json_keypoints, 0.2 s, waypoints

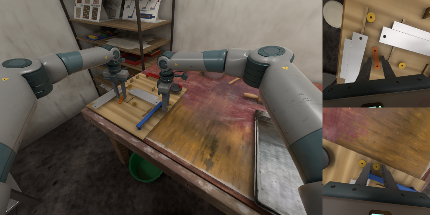R 678 -25 36, -1 0 -100, -95 31 1, 40. L 777 247 35, 0 0 -100, -16 -99 0, 34. Base. Head 0 42. Camera 141 1 515, 74 0 -67, 0 -100 0
{"right": {"points": [678.5, -25.0, 155.7, 706.4, -34.1, 35.5, 649.0, -15.7, 35.9]}, "left": {"points": [776.9, 247.1, 154.8, 772.7, 220.8, 34.8, 781.2, 274.2, 34.9]}, "base": [0.0, 0.0, 0.000], "head": [-0.001, 0.732]}

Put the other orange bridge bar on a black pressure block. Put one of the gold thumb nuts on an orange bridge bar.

{"right": {"points": [677.5, -25.5, 141.5, 705.6, -34.5, 21.4, 648.3, -16.0, 21.7]}, "left": {"points": [777.5, 247.8, 141.4, 773.2, 221.4, 21.3, 781.7, 274.7, 21.5]}, "base": [-0.1, -0.1, 0.000], "head": [-0.003, 0.732]}
